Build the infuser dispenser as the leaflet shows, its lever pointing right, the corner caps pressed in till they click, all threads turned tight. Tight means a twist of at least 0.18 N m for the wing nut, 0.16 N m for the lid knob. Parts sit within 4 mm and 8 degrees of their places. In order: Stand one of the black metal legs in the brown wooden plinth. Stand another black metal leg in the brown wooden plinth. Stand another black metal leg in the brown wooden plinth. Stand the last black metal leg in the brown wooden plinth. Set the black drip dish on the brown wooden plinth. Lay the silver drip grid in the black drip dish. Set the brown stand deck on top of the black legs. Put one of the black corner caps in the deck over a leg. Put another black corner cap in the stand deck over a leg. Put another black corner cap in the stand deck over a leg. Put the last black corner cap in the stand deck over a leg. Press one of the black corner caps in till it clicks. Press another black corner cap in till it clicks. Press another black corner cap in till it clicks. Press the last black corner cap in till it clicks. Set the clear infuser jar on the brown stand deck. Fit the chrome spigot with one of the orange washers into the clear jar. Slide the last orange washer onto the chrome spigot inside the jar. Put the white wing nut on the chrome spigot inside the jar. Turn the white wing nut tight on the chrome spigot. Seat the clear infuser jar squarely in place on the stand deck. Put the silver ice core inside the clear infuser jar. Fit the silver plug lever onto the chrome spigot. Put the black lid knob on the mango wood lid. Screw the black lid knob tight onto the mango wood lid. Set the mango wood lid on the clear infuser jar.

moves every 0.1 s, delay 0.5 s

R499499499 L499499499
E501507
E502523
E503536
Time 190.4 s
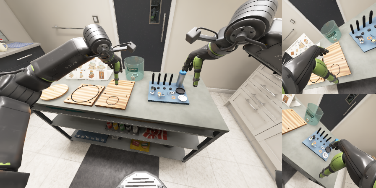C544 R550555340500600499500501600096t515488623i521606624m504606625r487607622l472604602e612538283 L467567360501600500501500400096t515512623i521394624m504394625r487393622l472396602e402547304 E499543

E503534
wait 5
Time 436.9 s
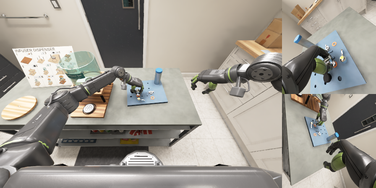C552 R570589329513598512430500571032t515523624i523570625m506571625r490540566l479539559e629548249 L491634363501600501402501479008t515464624i524441625m506441625r490457556l478458551e414582306 E500552

Lm500506498
Lt501488497i499506498
Lt501488496
hold
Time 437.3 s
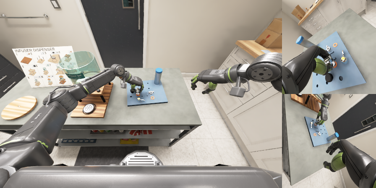C552 R570589329513598512430500571032t515523624i523570625m506571625r490540566l479539559e629547249 L491630363501600501402501479008t515465623i524441625m506442625r490457556l478458551e414581306 E500552

L497497498t501492498i499504499m500505498
L485489496t500493498m500504498
L471483494500499500500t500494498
L466499493t500495499i499503499m500503499
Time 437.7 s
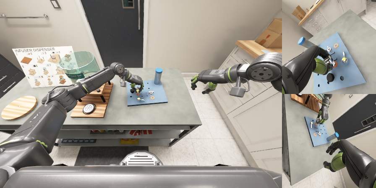C552 R570589329513598512430500571032t515523624i523570625m506571625r490540566l479539559e629547249 L491628363501600501402501479008t515464624i524441625m506442625r490457556l478458551e413580306 E500552

L470519493r500500501
L482520496499500500500t500494498l500500501
L494507499
Lt500495499i500502499m500502499
Lt500495499i500503499m500503499r500500501
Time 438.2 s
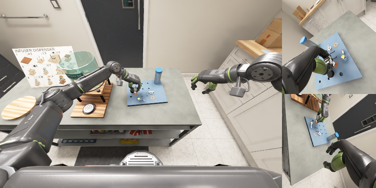C552 R570589329512598512430500571032t515523624i523570625m506571625r490540566l479539560e628547249 L483624362501600501403501478009t515465624i523441625m506442625r490457556l478458551e405579303 E500552

Lt501491498i500504499m500504498l501500500
L500501499r500500499
L500504499501500501500t500493498
L500506499t500496499i499503499m500503499
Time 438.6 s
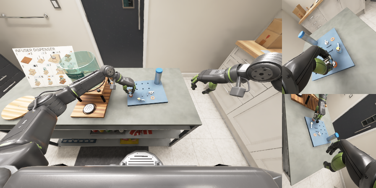C552 R570589329513598512430500571032t515523624i523570625m506571625r490540566l479539559e629548249 L477631361501600500403501478009t515465624i523440625m506441625r490457557l478458552e404581301 E500552

L500506498t500498499i499502499m500502499r500500501l500500501
L500506498t500498499i499501499m500501499r500500502l500501502
L499506499t500498500r500501503l500501503
L499506499t500495499i500501500m500502500r500501503
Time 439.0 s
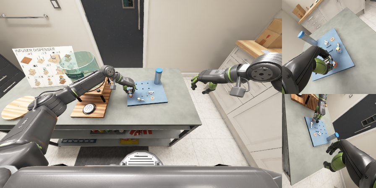C552 R570589329513598512430500571032t515523624i523570625m506571625r490540566l479539559e629548249 L477631361501600500403501478009t515464624i524440625m506441625r490458557l478458552e404582301 E500552

L498507499t501489497i499504499m500504499r500500501
L497508498t502482494i499508498m500507498r500500499l501500499
L497507498t501485495i499507498m500506498r500499498l500499498
L497507498t501488496i499506498m500505498r500499497
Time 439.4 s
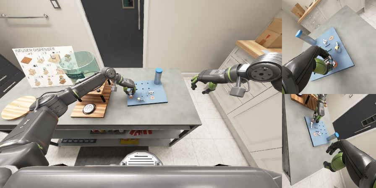C552 R570589329513598512430500571032t515523624i523570625m506571625r490540566l479539559e629548249 L477634361500600501403500478010t515466624i523441625m506441625r490458558l478459553e404583300 E500552

Lt500491497i499505499m500504499l500499498
Lt500493498i499504499m500503499r499499498
Lt500494498
Lt500495499i499503499m500502500
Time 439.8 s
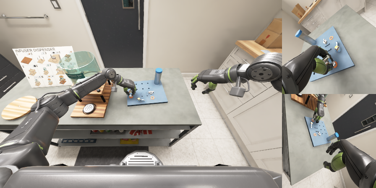C552 R570589330512598512430500571032t515523624i523570625m506571625r490540566l479539559e629547249 L478635362501600502403501478008t515464624i524440625m506442625r490458559l479459554e404584301 E500552

L497510497t500496499
L496512497t500495498r500501501
L496514497
L496516496t501493498m500503499
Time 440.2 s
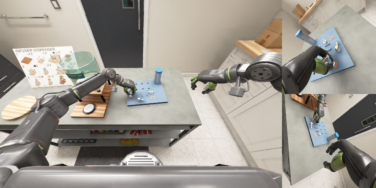C552 R570589330513598512430500571032t515523624i523570625m506571625r490540566l479539559e628547249 L478635362501600502403501478009t515465624i524440625m506442625r490457556l478458551e404584301 E500552

Lt502489497i499505499m500505498
L495515495t502482494i499508497m500508496
Lt503479492i499510496m500510495r500499499
hold
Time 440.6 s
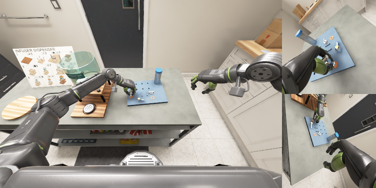C552 R570589330512598512430500571032t515523624i523570625m506571625r490540566l479539559e628548250 L478636362501600502403502477009t515465624i523440625m506442625r490458557l478458551e405584301 E500552

hold
L496514496t503478491i498511497m499511496
L496512497t502477491
L496512497i497511496
